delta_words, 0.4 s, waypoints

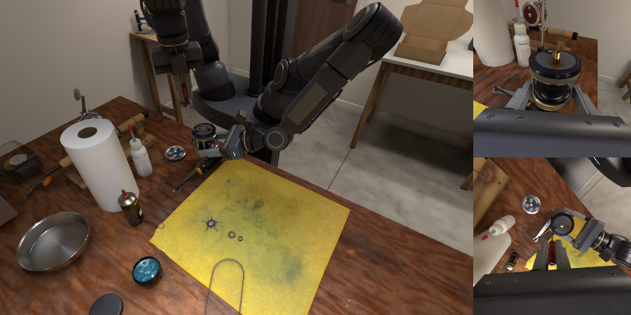R -132 346 601, 6 100 -2, 97 -6 25, 11. L -89 521 606, -91 34 25, 27 0 96, 69. Base. Camera 594, 0 69 73, 100 0 0

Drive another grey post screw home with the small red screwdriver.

R left 2 near 2 tipnear 4 ccw 56 tipleft 1 close 11 L up 1 tipaway 0 close 10 B500500500
